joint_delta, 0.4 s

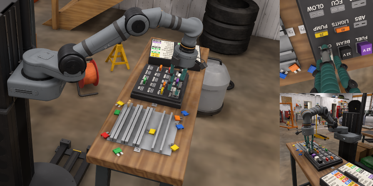R joints 21 -38 48 56 -27 96 147, 635 84 71, -8 1 -100, -35 94 4, 33. Torso joints 733. Base. Camera 499 -1274 927, -1 83 -55, 99 8 11

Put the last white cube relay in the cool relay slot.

R508489508510511476512492 B500500500
